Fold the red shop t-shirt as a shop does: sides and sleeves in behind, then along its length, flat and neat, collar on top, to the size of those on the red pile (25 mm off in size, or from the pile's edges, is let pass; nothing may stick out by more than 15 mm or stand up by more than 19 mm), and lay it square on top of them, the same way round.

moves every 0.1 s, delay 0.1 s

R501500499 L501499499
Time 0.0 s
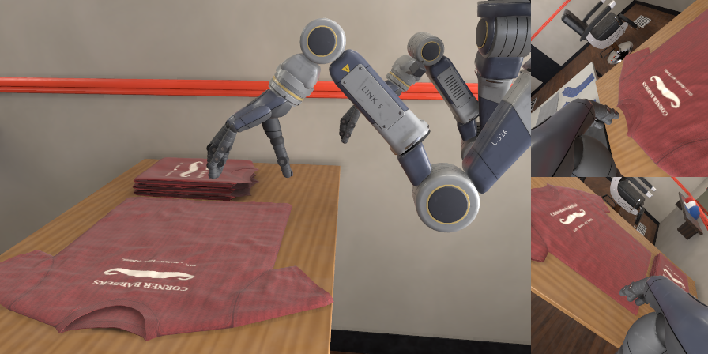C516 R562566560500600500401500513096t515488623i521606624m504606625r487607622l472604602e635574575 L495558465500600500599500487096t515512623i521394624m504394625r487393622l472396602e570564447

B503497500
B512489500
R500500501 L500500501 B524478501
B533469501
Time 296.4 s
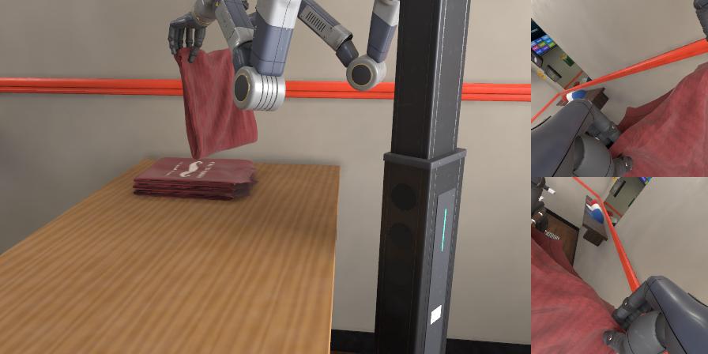C516 R479521664471594516418466546004t519531624i522551626m503549626r487548622l473549610e571533625 L448521626477594525562534430003t514471624i521452625m504454625r487453622l472451609e498534541

B501494507
B501493508
B501492510
B502491511
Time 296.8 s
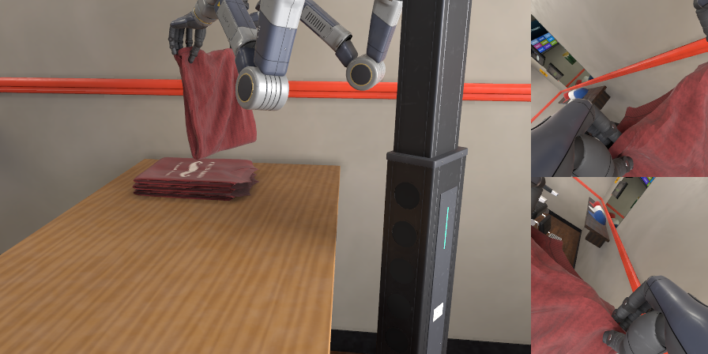C516 R478521665470594516417466544004t520531624i522551626m503549626r487548622l473549610e571533627 L448521625477594525564534431003t514471624i521452625m504454625r487453622l472451609e500534542

B502490511
B502489512
B502488513
B502488514
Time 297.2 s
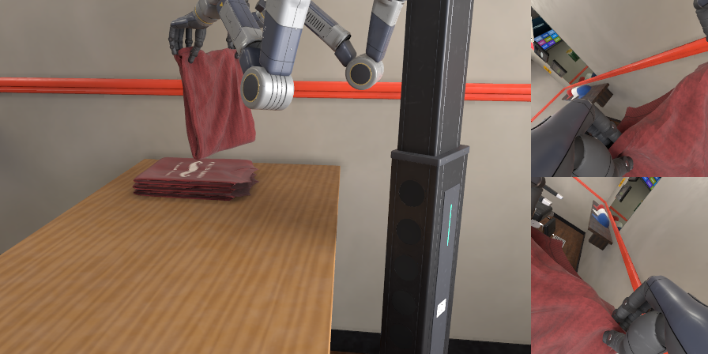C516 R476521665470594515415467541004t520531624i522551626m503549626r487548622l473549610e571533631 L448521625476594524567534433003t514471624i521452625m504454625r487453622l472451609e504534544

B502488515
B503487515
B503486516
B503485517
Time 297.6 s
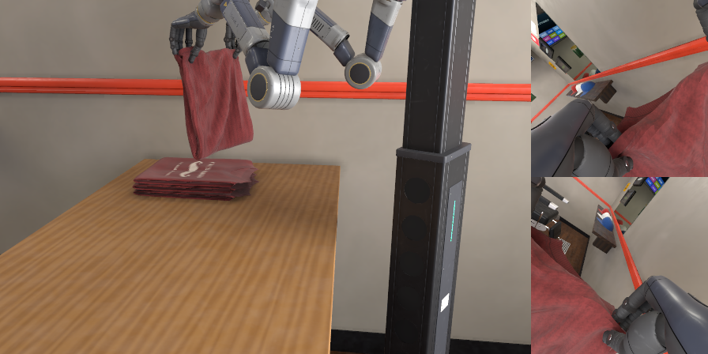C516 R475521666469594513413466537004t520531624i522551626m503549626r487548622l473549610e570533636 L448521624475594523569534437003t514471624i521452625m504454625r487453622l472451609e507534545

B503485517
B503485517
B503485518
B503484519
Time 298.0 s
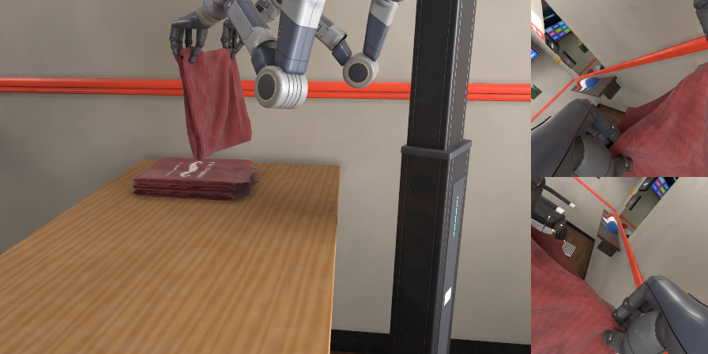C516 R472521667468594511411466532004t520531624i522551626m503549626r487548622l473549610e569533642 L448521623473594521573534441003t514471624i521452625m504454625r487453622l472451609e512534548

B503483519
B503483519
B503484519
B503484519
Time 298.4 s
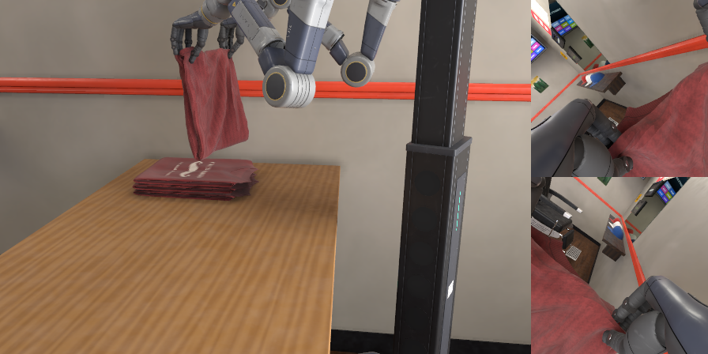C516 R470521667468594509410466527004t520531624i522551626m503549626r487548622l473549610e568533649 L448521622472594519577534445003t514471624i521452625m504454625r487453622l472451609e516534551

B503483519
B503483519
B503483519
B503484519
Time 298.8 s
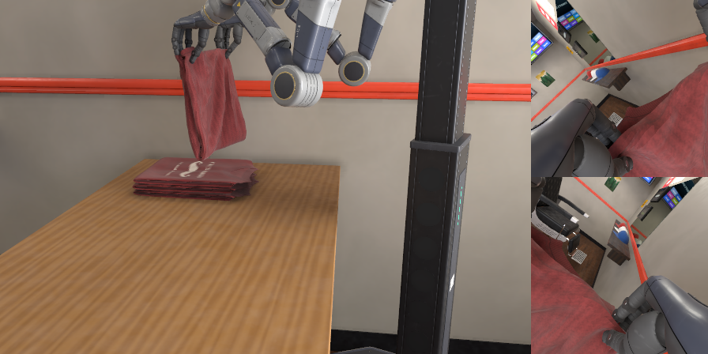C516 R468521667467594508408466522004t520531624i522551626m503549626r487548622l473549610e567533655 L448521621471594518579534449003t514471624i521452625m504454625r487453622l472451609e521534554

B504484519
B504484519
B503484519
B502484518
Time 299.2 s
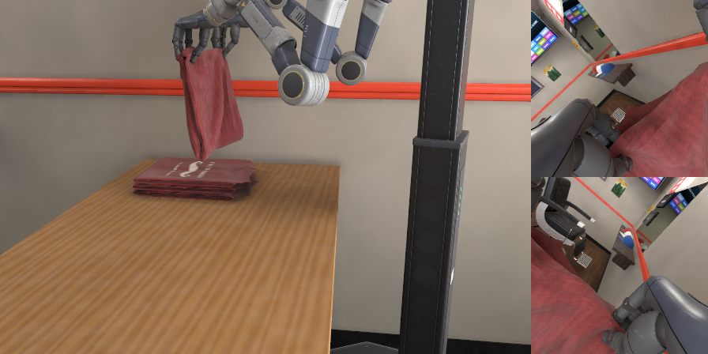C516 R465521667467594506407466517004t521531624i522551626m503548626r487548622l473549610e565533661 L448521621470594516582534454003t514471624i521452625m504454625r487453622l472451609e524534558

B503485517
B503485517
B503486517
B502486516
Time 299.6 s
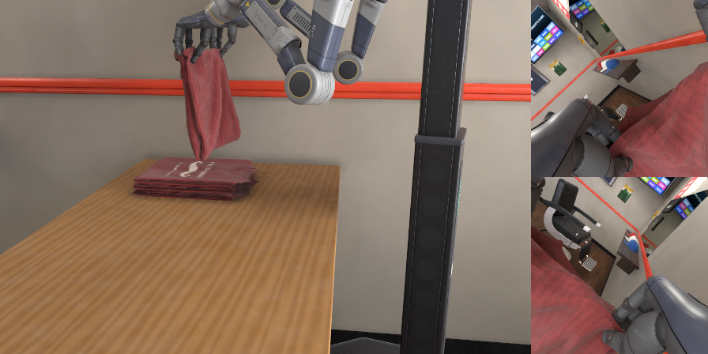C516 R463521668467594504407466512004t521531624i522551626m503548626r487548622l473549610e563533666 L449521620469594515584534459003t514471624i521452625m504454625r487453622l472451609e528534561

B502487515
B502488514
B503488513
B502489513
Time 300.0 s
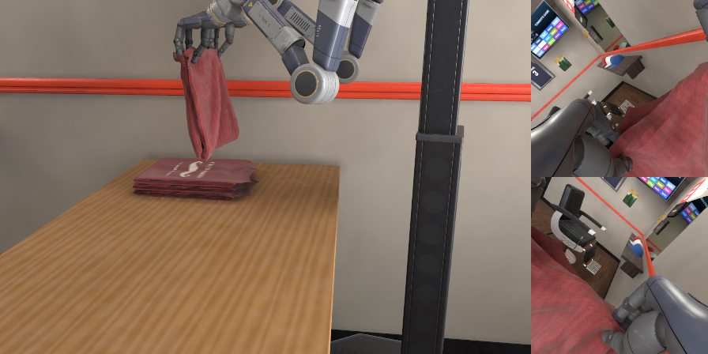C516 R461521668467594503406466507004t521531624i522551626m503548626r487548622l473549610e561533671 L449521619469594513586534462003t514471624i521452625m504454625r487453622l472451609e531534564

B502490512
B502490511
B502491510
B501492509
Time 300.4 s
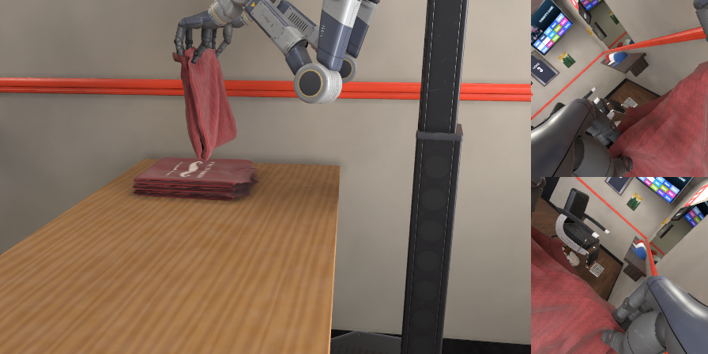C516 R459521667466594501406466504004t521531624i522551626m503548626r487548622l473549610e559533674 L449521619468594512588534466003t514471624i521452625m504453625r487453622l472451609e533534567

B501493508
B501494507
B501495506
B501495505
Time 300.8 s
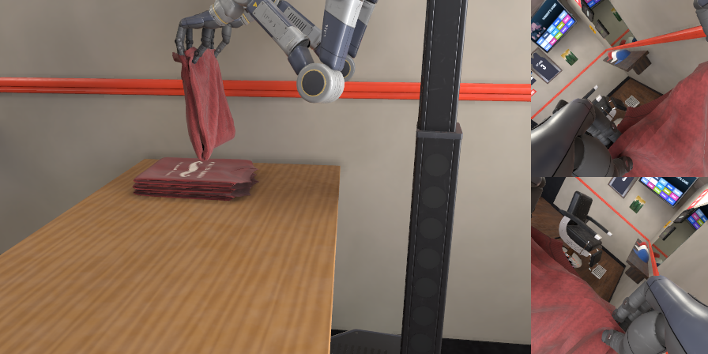C516 R459521667466594501406466502004t521531624i522551626m503548626r487548622l473549610e558533676 L450521619468594511588534468003t514471624i521452625m504453625r487453622l472451609e534534568

B501496504
B500498503
B500499502
hold
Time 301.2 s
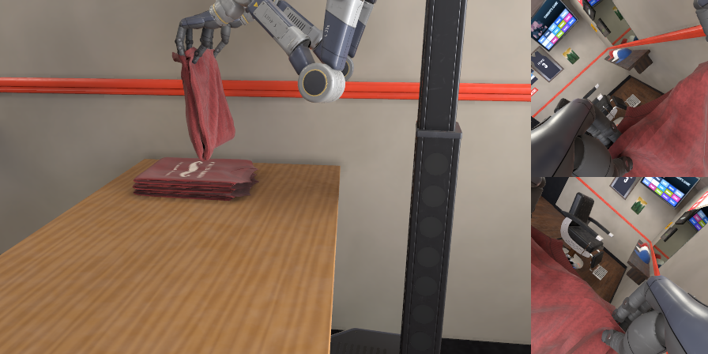C516 R458521668466594500406466501004t521531624i522551626m503548626r487548622l473549610e558533677 L450521619468594511589534469003t514471624i521452625m504453625r487453622l472451609e535534569

hold
hold
hold
hold
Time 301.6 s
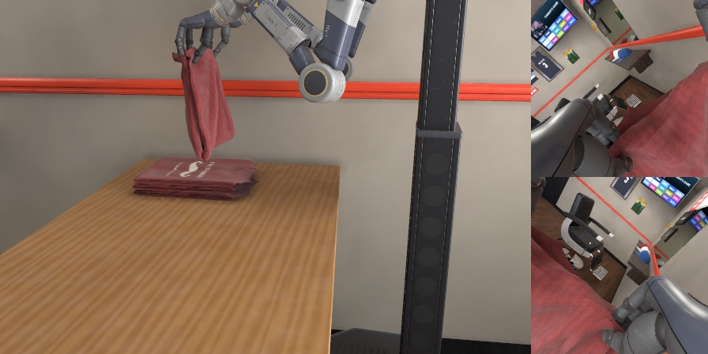C516 R458521667466594500406466501004t521531624i522551626m503548626r487548622l473549610e558533677 L450521618468594511589534469003t514471624i521452625m504453625r487453622l472451609e535534569

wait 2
R499499502 L499499502
R495499506 L496499506
R493500508 L493500508
R492500509 L492500509
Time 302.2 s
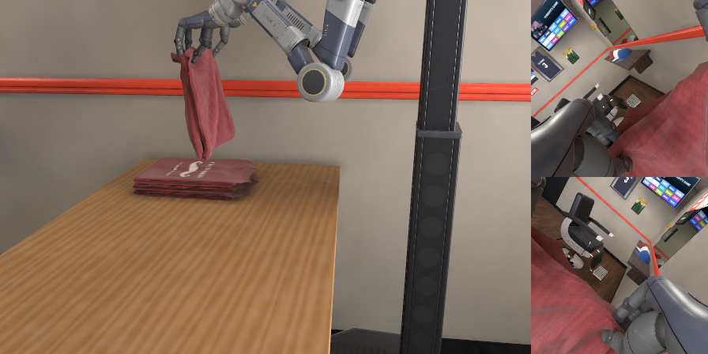C516 R456521669466594500406466501004t521531624i522551626m503548626r487548622l473549610e556532678 L448521620468594511589534469003t514471624i521452625m504453625r487453622l472451609e532534569

R491500510 L491499510
R490499510 L490499510
R489499511 L489499511
R488499512 L488500511
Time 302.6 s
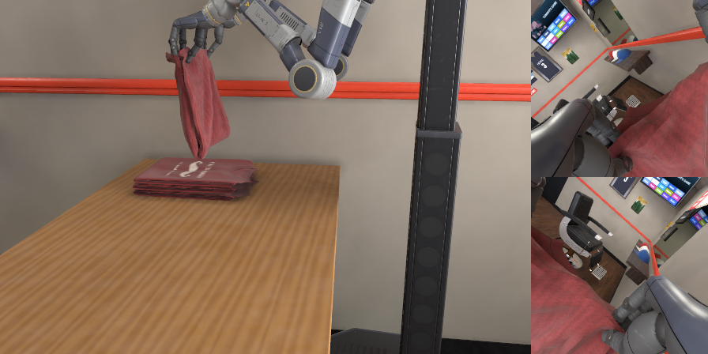C516 R451522673467594500406467500004t521531624i522551626m503548626r487548622l473549610e553530679 L443522625468594511589534469003t514471624i521452625m504453625r487453622l472451609e527532571

R487499512 L487500512
R486500512 L486499512
R485500513 L485499512
R484500513 L485500512
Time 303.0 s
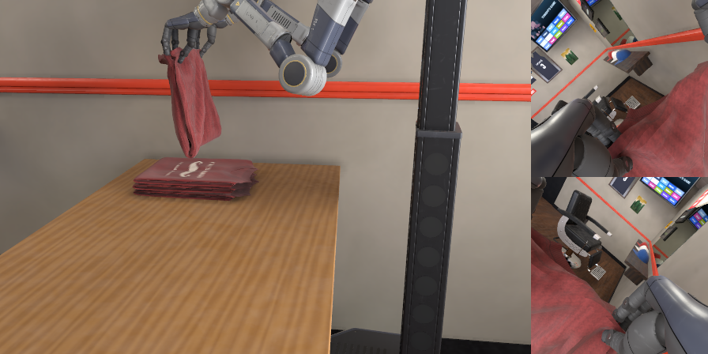C516 R445522679467594500406467500004t521531624i522551626m503548626r487548622l473549610e549528681 L437522630468594511589534469003t514471624i521452625m504453625r487453622l472451609e521529573

R483500513 L484500513
R483500513500499500500 L483500512
R482500512 L482500512
R482500511 L482500512
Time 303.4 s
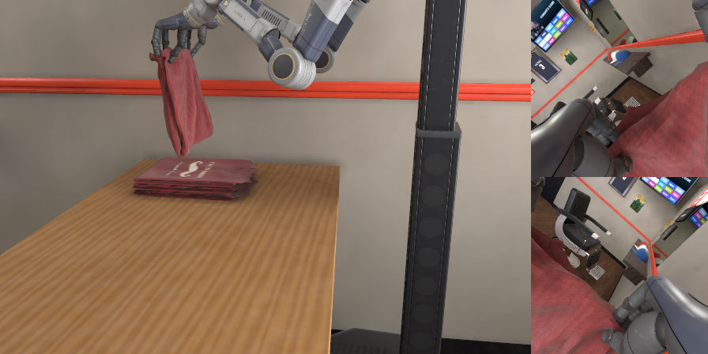C516 R437522685467594500406467500003t521531624i522551626m503548626r487548622l473549610e543524684 L429522636468594511589534469003t514471624i521452625m504453625r487453622l472451609e515525577

R482500511 L482500511
R481500511 L481500510
R480499510500500501500 L481500509501499501500
R481499509500500502500 L481500508
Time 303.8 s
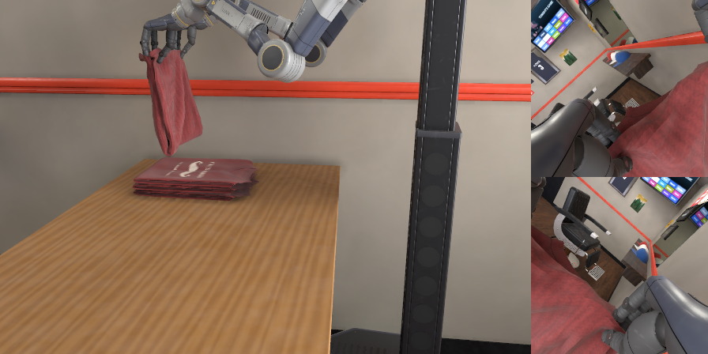C516 R427523690467594500406467499003t521531624i522551626m503548626r487548622l473549610e537519686 L420523641468594511589534469003t514471624i521452625m504453625r487453622l472451609e509520580

R481500508 L481500508
R480500508 L481500509500500502500
R480500508501500502500 L481500508
R481500508 L481500507500500502500
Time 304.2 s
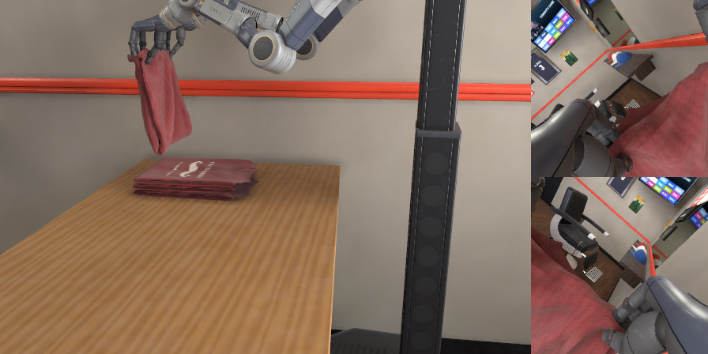C516 R418523694466594500406466499003t521531624i522551626m503548626r487548622l473549610e531513688 L410524645466594511588535469003t513471624i521452625m504453625r487453622l472451609e504515583

R482500507500500502500 L481500507501500502500
R482500507500500502500 L482500507501499502500
R482500506 L482500506
R483500505501500502500 L483500505
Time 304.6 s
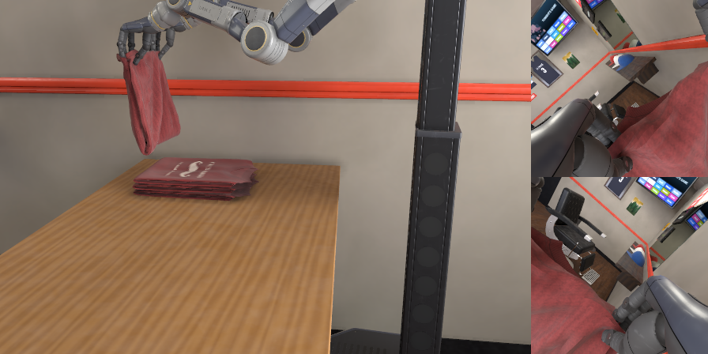C516 R409524697464593500407464499003t521531624i522551626m503548626r487548622l473549610e525506689 L401524649464593511588537470003t513471624i521452625m504453625r487453622l472451609e500509587

R484500505 L484500505500500502500
R485500504 L485500504
R486499504500500502500 L486500503
R487499503 L486500503501500501500
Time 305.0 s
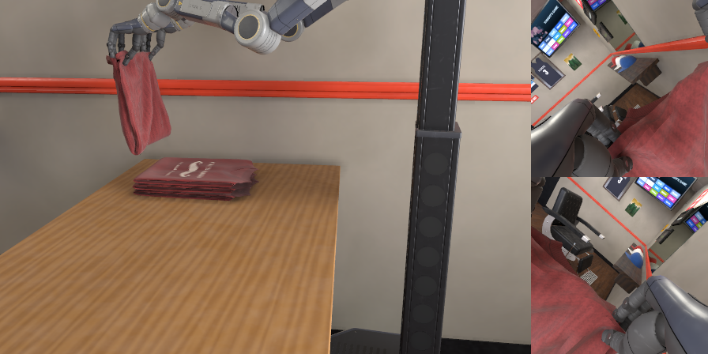C516 R401525700462593500407462499003t521531624i522551626m503548626r487548622l473549610e520498689 L393525651463592511587538470003t514471624i521452625m504453625r487453622l472451609e496503590

R488499503 L488500503
R489499502 L490499502500500501500
R492499501501500501500 L491499501500500502500
R495499500 L493499500
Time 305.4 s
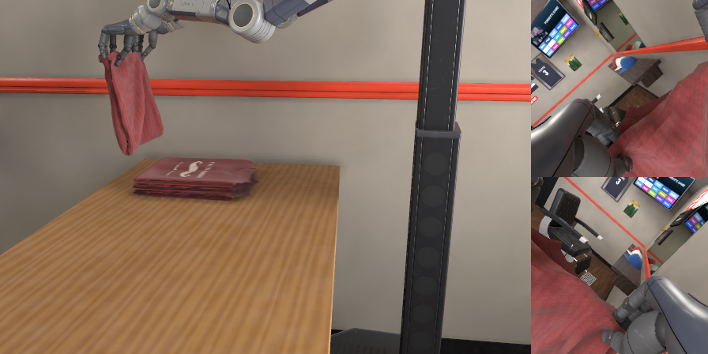C516 R394525701461592500408461499003t521531624i522551626m503548626r487548622l473549610e515487688 L387525653462592511587540470003t514471624i521452625m504453625r487453622l472451609e493496593

R500499500500500501500 L497499499
hold
hold
R505497498 L503498499
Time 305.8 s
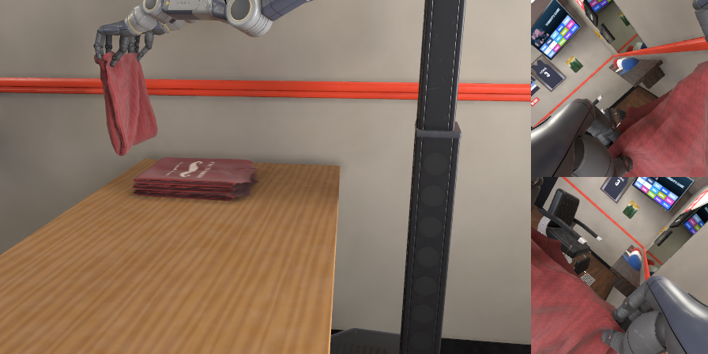C516 R392526702460592500408460499003t521531624i522551626m503548626r487548622l473549610e513483688 L385526653461591512586540470003t514471624i521452625m504453625r487453622l472451609e493495594

hold
hold
hold
hold
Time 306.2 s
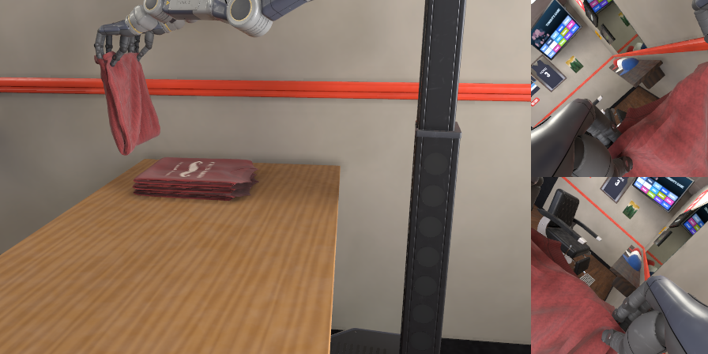C516 R392526702460592500408460499003t521531624i522551626m503548626r487548622l473549610e513483688 L385526653461591512586540470003t514471624i521452625m504453625r487453622l472451609e493495594

R506497498 L503498498
hold
R506498498
hold
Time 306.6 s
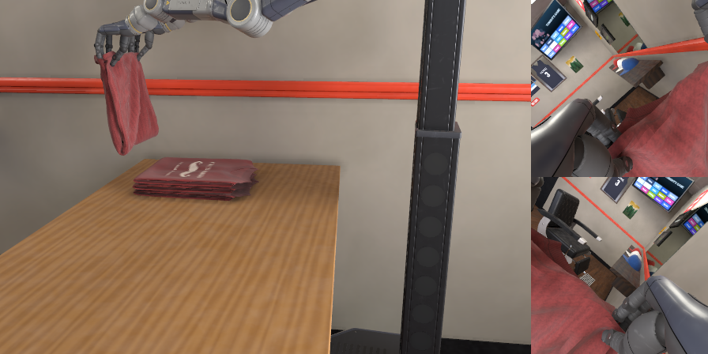C516 R393525702460592501408460499003t521531624i522551626m503548626r487548622l473549610e514485688 L385525653461591512586540470003t514471624i521452625m504453625r487453622l472451609e493495594

hold
hold
R504501499 L503501498
R505508499e498504500 L503508498e498504500
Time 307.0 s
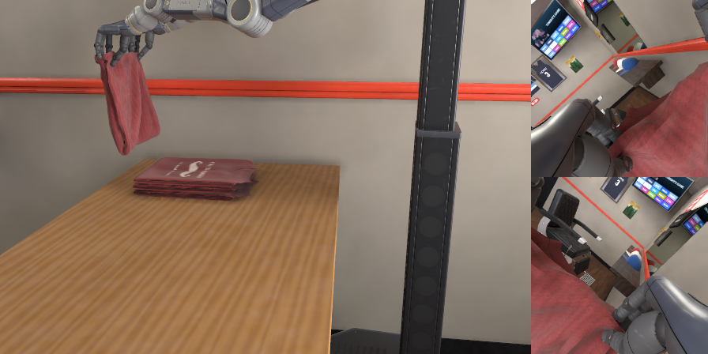C516 R393525702460592501408460499003t521531624i522551626m503548626r487548622l473549610e514484688 L385525653461591512586540470003t514471624i521452625m504453625r487453622l472451609e493495593

R505515498e499513500 L502516499e498511501
R504522498e498514500 L502523499e498515503
R503521499e497512499 L502522499e499515503
R504518499e498515499 L502519499e499515502
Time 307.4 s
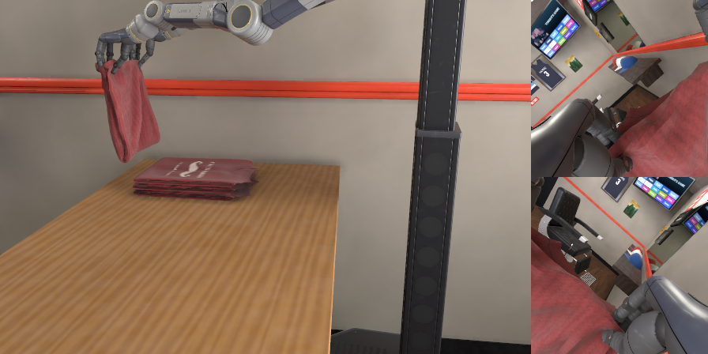C516 R393534702460592501408460499003t521531624i522551626m503548626r487548622l473549610e513491688 L385534652461591511586540470003t514471624i521452625m504453625r487453622l472451609e493503593

R505516498e499517500 L502516499e498515502
R505516498e499517500 L503516498e498515502
R505517498e499517500 L503517498e499515502
R505515498e499517500 L502517499e499515503
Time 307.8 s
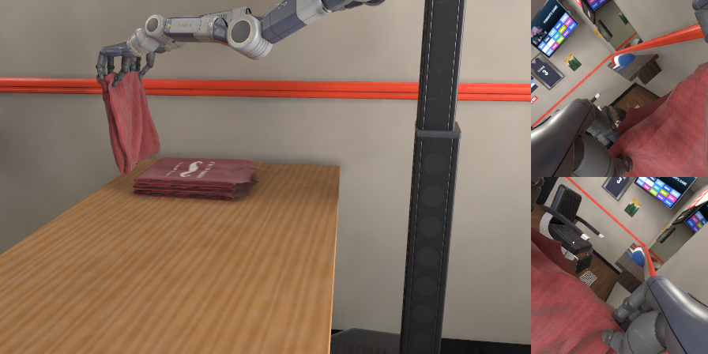C516 R393542702460592500408460499003t521531624i522551626m503548626r487548622l473549610e513500688 L385542652461591512586540470003t513471624i521452625m504453625r487453622l472451609e493512593

R505510499e500519501 L502511499e498514502
R505503499e500510501 L502503499e498506502
Re499499500 Le498498502
hold
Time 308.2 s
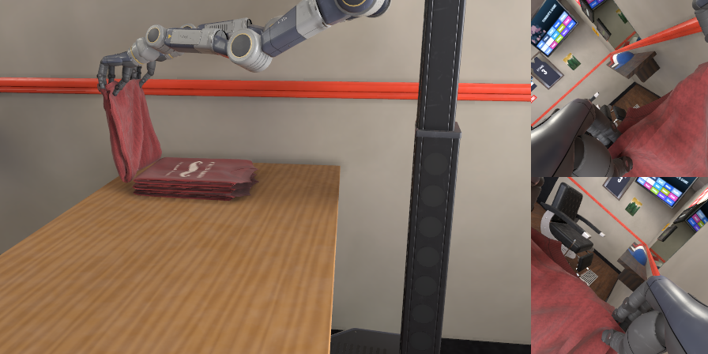C516 R393547702460592501408460499003t521531624i522551626m503548626r487548622l473549610e514506688 L385547652461591512586540470003t513471624i521452625m504453625r487453622l472451609e493516593

hold
hold
hold
hold
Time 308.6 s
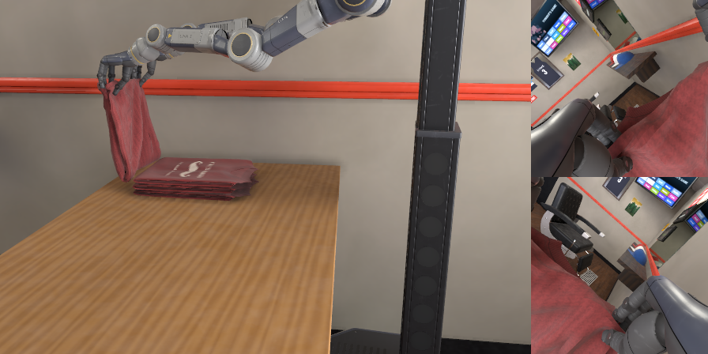C516 R393546701460592500408460499003t521531624i522551626m503548626r487548622l473549610e514506688 L385547652461591512586540470003t513471624i521452625m504453625r487453622l472451609e493516593

hold
hold
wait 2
R506502498 L504502499
R508505498500500499500 L506505498500499499500
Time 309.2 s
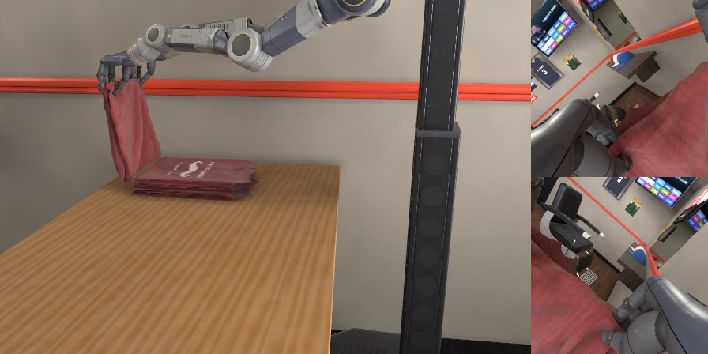C516 R393546701460592500408460499003t521531624i522551626m503548626r487548622l473549610e514507688 L385547652461591512586541470003t513471624i521452625m504453625r487453622l472451609e493517593

R509507499 L507507498
R510506499 L508507498500500499500
R512506498500499499500 L510507498500500499500
R513503497 L512504498500500499500
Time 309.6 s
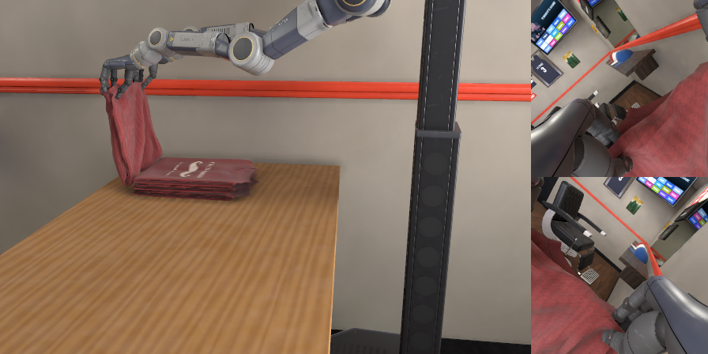C516 R395550701461592500408461499003t521531624i522551626m503548626r487548622l473549610e517513689 L388550652463592511587539471003t513471624i521452625m504453625r487453622l472451609e494520592

R515501497500500499500 L514502497500500499500
R517502496 L515501497500500498500
R518501496500500499500 L517501497
R520501497500500498500 L519501497500500499500
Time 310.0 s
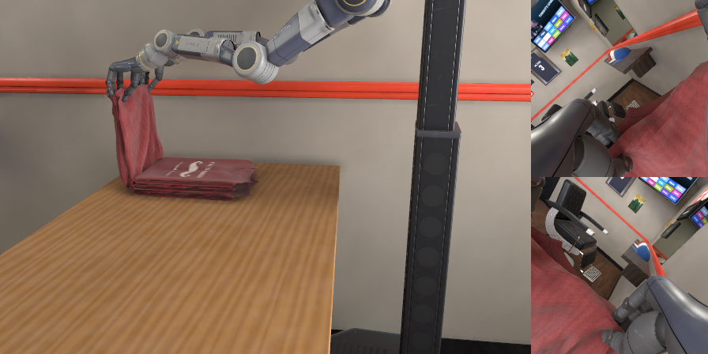C516 R401552700463593500407463499003t521531624i522551626m503548626r487548622l473549610e522523689 L393552651465593511588537470003t513471624i521452625m504453625r487453622l472451609e497526589

R520500497 L520501496500500499500
R520501496500499499500 L520501496499500498500
R519503496500499499500 L519503497
R519505497499500498500 L519505497500500499500
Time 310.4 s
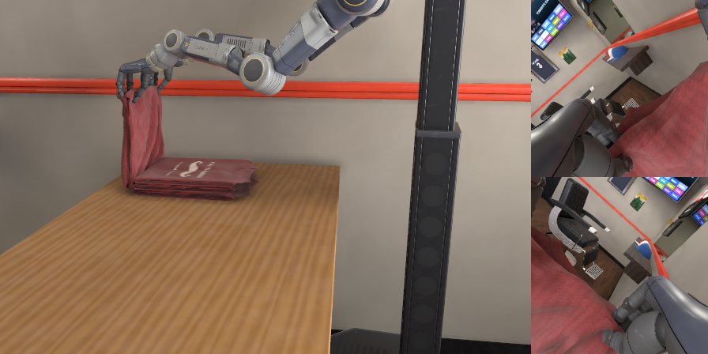C516 R410552699465594500406465498003t521531624i522551626m503548626r487547622l473549610e528531689 L402552650466594511589535470003t513471624i521452625m504453625r487453622l472451609e502532587

R519507497 L519507497
R518508497500500499500 L518508497500500498500
R518509497500500499500 L518509497
R518509497500500498500 L517509497
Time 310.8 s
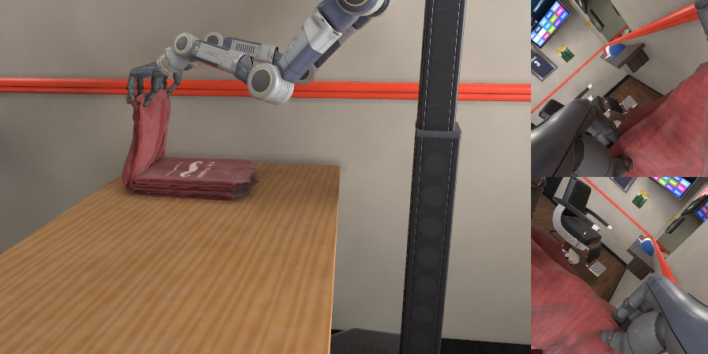C516 R417556698466594500406466499003t521531624i522551626m503548626r487547622l473549610e534537689 L409556649468594511589534470003t513471624i521452625m504453625r487453622l472451609e507538584

R517510497 L517510497500500499500
R516510497500499499500 L517510497500500498500
R517510497 L516510497
R516509497500500499500 L516510497499499499500
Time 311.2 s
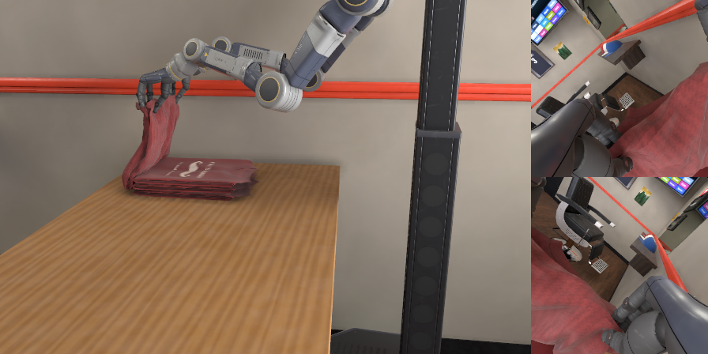C516 R424561697468595499405468499003t521531624i522551626m503548626r487547622l473549610e540542688 L416561648470595511590532470003t513471624i521452625m504453625r487453622l472451609e512543582

R515509497500500498500 L516509498
R514509498 L515509498500500499500
R514509498 L513509498
R513509498499500499500 L512509498500500499500
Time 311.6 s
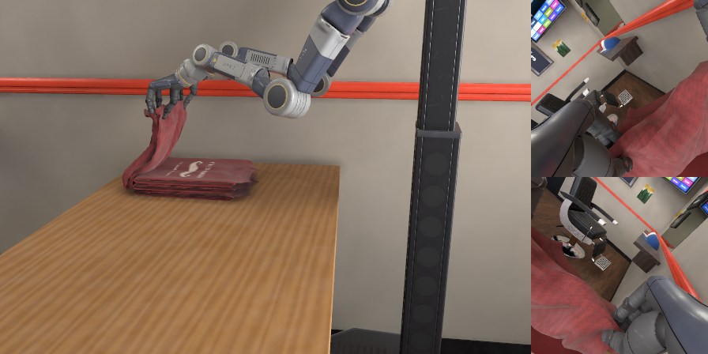C516 R431565696470595499405470499003t521531624i522551626m503548626r487547622l473549610e545546686 L423565647471595510590531470003t513471624i521452625m504453625r487453622l472451609e517546581

R512509498 L512508498500500499500
R511508498500500499500 L512508498500500499500
R510507498 L510507498500500499500
R509506498 L509507498
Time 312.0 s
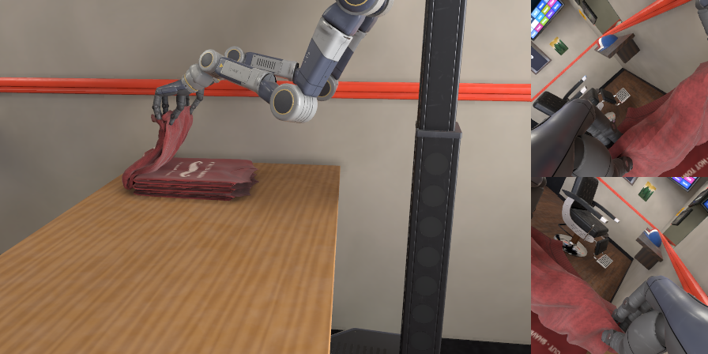C516 R435569696471596499404471499003t521531624i522551626m503548626r487547622l473549610e550549685 L427569647472596510591530470003t513471624i521452625m504453625r487453622l472451609e520549579

R508505498 L508506498
R507504498500500499500 L507505499500500499500
R504502499
hold
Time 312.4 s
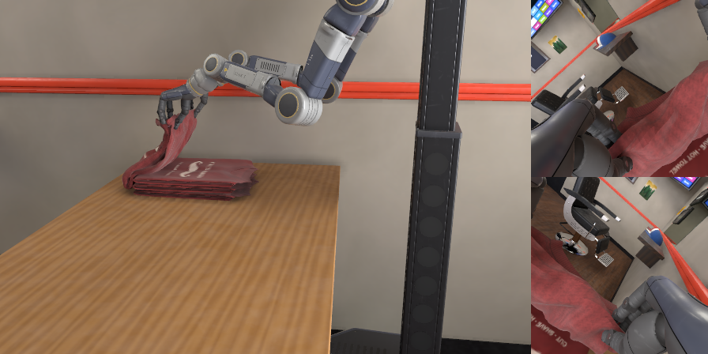C516 R438572695472596499404472499003t521531624i522551626m503548626r487547622l473549610e552550684 L430572646473596510591529470003t513471624i521452625m504453625r487453622l472451609e522550579

hold
L501499499
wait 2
R500499499
R499499500 L500500500
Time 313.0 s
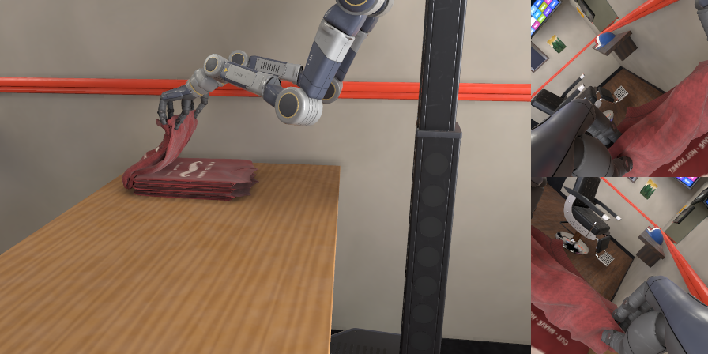C516 R438572695472596499404472499003t521531624i522551626m503548626r487547622l473549610e551550684 L430572646473596510591529470003t513471624i521452625m504453625r487453622l472451609e522550579

hold
hold
hold
hold
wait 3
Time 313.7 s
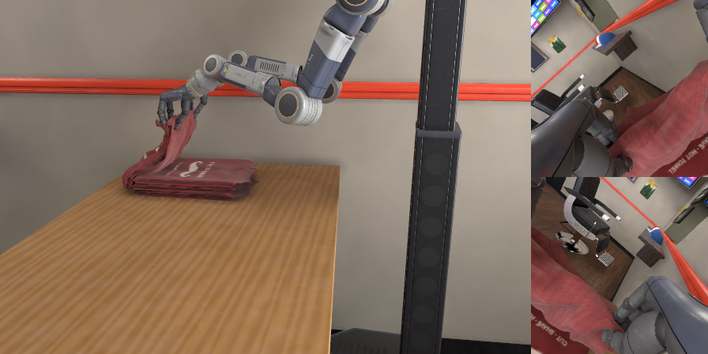C516 R438572695472596499404472499003t521531624i522551626m503548626r487547622l473549610e551550685 L430572646473596510591528470003t513471624i521452625m504453625r487453622l472451609e522550579

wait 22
R504501499 L504500499
R506503498 L507502498
R508504498 L509504498
R510504498 L510505497
R511505498500500499500 L511505497
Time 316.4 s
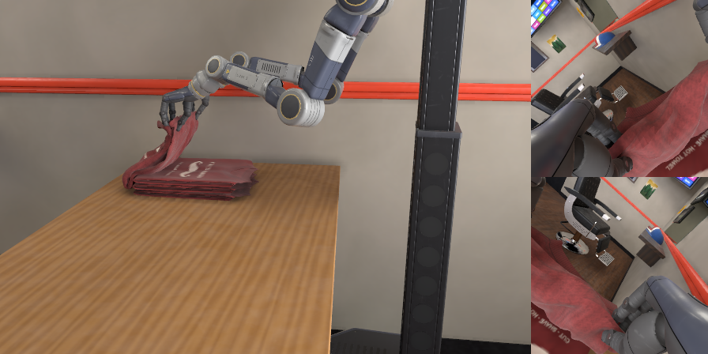C516 R441574695472596499404472499003t521531624i522551626m503548626r487547622l473549610e554551684 L433574646473596510591529470003t513471624i521452625m504453625r487453622l472451609e525551578

R512506497 L512506497500500499500
R513507497 L512507497
R513507497500499499500 L513508497500500499500
R514508497 L514507497500500499500
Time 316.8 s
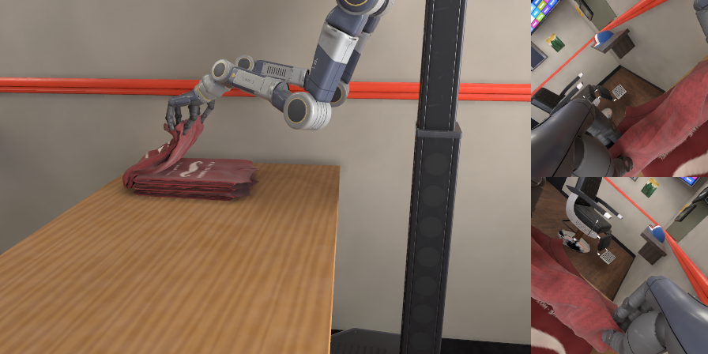C516 R445577694473596499404473499003t521531624i522551626m503548626r487547622l473549610e559553682 L437577645474596510591528470003t513471624i521452625m504453625r487453622l472451609e529553576

R515509497499500499500 L515508497
R515509497499500499500 L515509497500500499500
R515510497 L515510497
R515510497500500499500 L515510497500500499500
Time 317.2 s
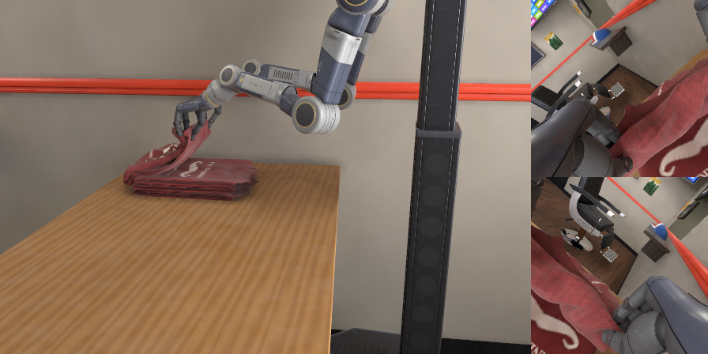C516 R452582693474597498403474499003t521531624i522551626m503548625r487547622l473549610e564555680 L444582644476596510592526470003t514471624i521452625m504453625r487453622l472451609e534555574

R515510497500500498500 L516510497500500499500
R515510498 L516511497500500498500
R515511497500500499500 L515511497
R515510497500500499500 L514510497499500499500
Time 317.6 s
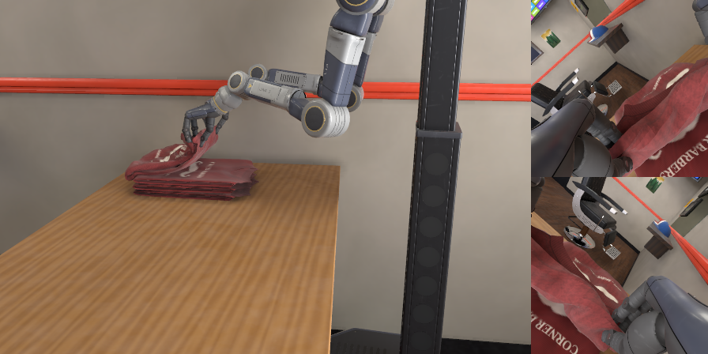C516 R457586692476597498403476499003t521531624i522551626m503548625r487547622l473549610e570557677 L450586643477597510592525470003t514471624i521452625m504453625r487453622l472451609e540557572

R515510497 L514511497
R514511498500500498500 L514511497500500499500
R513510498 L514510497500500498500
R513509497499500498500 L513509498500500498500
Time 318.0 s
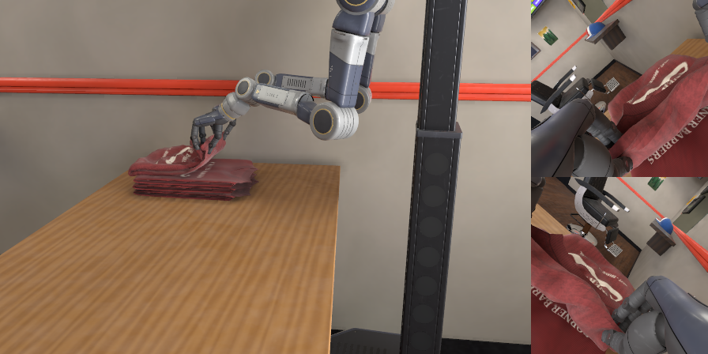C516 R464592691478598498402478499003t521531624i522551626m504548625r487547622l473549610e575558675 L457591641479597509592523469003t514471624i521452625m504453625r487453622l472451609e545557571

R513509497499500498500 L512509498500500498500
R512509498500499498500 L512509498500500498500
R511508499500499498500 L511508498500500498500
R510507499500500498500 L510507498500500498500
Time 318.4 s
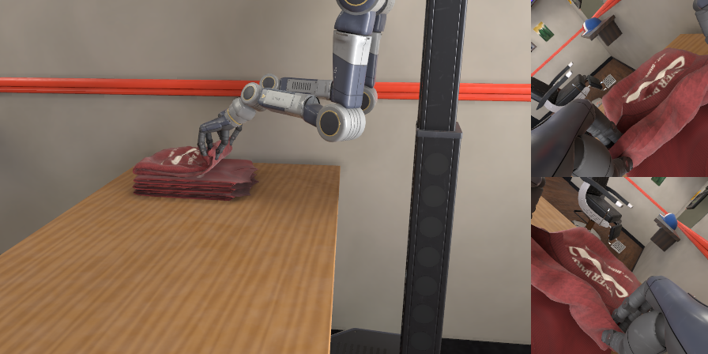C516 R469596690481598497402481499003t521531624i522551626m504548625r487547622l473549610e579558673 L461596641482598509593520469003t514471624i521452625m504453625r487453622l472451609e548558569

R509506498 L509506498
R508505498500500499500 L508505498499500499500
R506504499 L506504499499500499500
R503502499500500499500 L504502499
